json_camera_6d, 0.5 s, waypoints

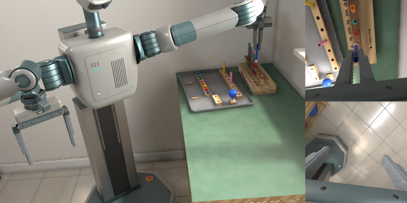R -316 154 940, 11 87 48, -84 34 -42, 128. L 583 -301 1671, 11 87 48, 99 -9 -6, 12. Base. Camera 833, -12 -87 -48
{"right": {"position": [-0.316, 0.154, 0.940], "rotation": [0.523, 0.355, -0.775, -0.845, 0.338, -0.415], "gripper": 0.128}, "left": {"position": [0.583, -0.301, 1.671], "rotation": [0.009, -0.479, 0.878, 0.994, -0.089, -0.058], "gripper": 0.012}, "base": [0.000, 0.000, 0.000]}

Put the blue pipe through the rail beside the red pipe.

{"right": {"position": [-0.316, 0.154, 0.940], "rotation": [0.523, 0.355, -0.775, -0.845, 0.336, -0.416], "gripper": 0.128}, "left": {"position": [0.595, -0.252, 1.701], "rotation": [0.011, -0.479, 0.878, 0.994, -0.094, -0.063], "gripper": 0.000}, "base": [0.000, 0.000, 0.000]}
